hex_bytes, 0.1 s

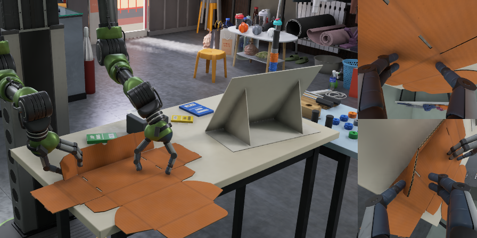R -307 699 1297, 58 77 26, 80 -60 0, 46, tips 0 -33 146, 12 30 146, -12 31 147. L -57 732 1361, -10 91 -40, 99 5 -14, 76, tips 0 47 145, 12 -46 147, -12 -46 147. Base. Camera 1555, 1 38 92, 100 -3 0

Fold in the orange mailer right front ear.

7E18588117DA8F2777A4F80080080080080080080080080080080080080080080064480080F806800800800800800800800800800
